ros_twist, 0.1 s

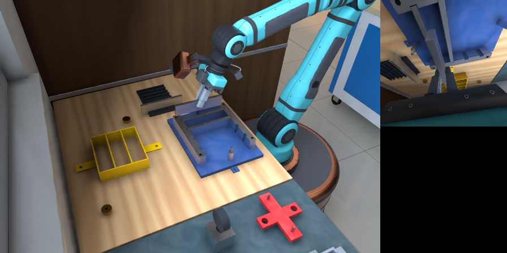R 441 -116 133, 39 -16 -91, 36 93 -1, 12. Camera 1054 467 765, -53 -54 -66, -71 70 0

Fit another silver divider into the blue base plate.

twist: {linear: {x: -0.002, y: 0.170, z: -0.053}, angular: {x: 0.00, y: 0.00, z: 0.00}}
gripper: {position: 0.000}
